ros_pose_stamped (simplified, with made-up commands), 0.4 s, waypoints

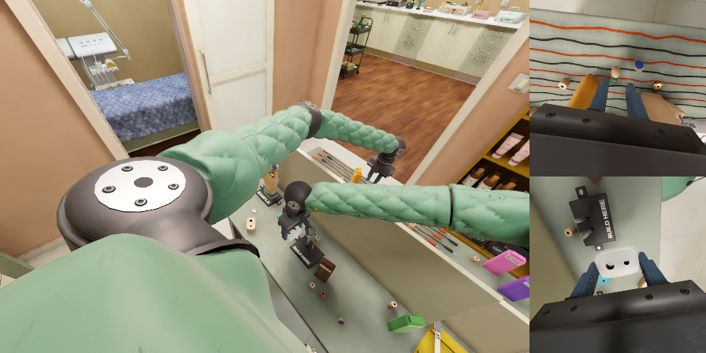R 427 322 973, 0 0 -100, -100 -3 0, 65. L 959 314 898, -14 2 -99, -14 -99 0, 28. Base. Head 53 46. Camera 117 71 1675, 41 55 -73, 80 -60 -1
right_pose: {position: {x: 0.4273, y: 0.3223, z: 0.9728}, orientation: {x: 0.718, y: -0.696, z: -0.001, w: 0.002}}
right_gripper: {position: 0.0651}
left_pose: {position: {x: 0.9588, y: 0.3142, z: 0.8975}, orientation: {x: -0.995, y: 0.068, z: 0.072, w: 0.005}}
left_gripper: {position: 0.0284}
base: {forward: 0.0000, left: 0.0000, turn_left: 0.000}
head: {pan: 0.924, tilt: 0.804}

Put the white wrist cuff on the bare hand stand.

right_pose: {position: {x: 0.4545, y: 0.2984, z: 0.9842}, orientation: {x: 0.887, y: -0.462, z: -0.002, w: 0.003}}
right_gripper: {position: 0.0554}
left_pose: {position: {x: 0.9586, y: 0.3141, z: 0.8976}, orientation: {x: -0.995, y: 0.068, z: 0.072, w: 0.005}}
base: {forward: 0.0001, left: 0.0001, turn_left: 0.000}
head: {pan: 0.923, tilt: 0.802}
